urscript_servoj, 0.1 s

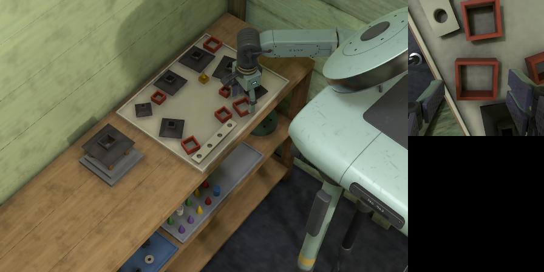R joints 83 93 -88 129 -86 90 -29, 580 -119 808, 0 0 -100, 97 -26 0, 70. Torso joints 612. Base. Camera -179 793 2247, 42 -41 -81, -70 -71 -1
servoj([1.4517, 1.6307, -1.5307, 2.2511, -1.4987, 1.5639, -0.5090])
rq_move(105)
set_torso([0.612])
set_base([0.000, 0.000, 0.0000])

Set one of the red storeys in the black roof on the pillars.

servoj([1.4510, 1.6146, -1.5652, 2.2532, -1.5334, 1.5470, -0.5074])
set_base([0.000, 0.000, -0.0001])
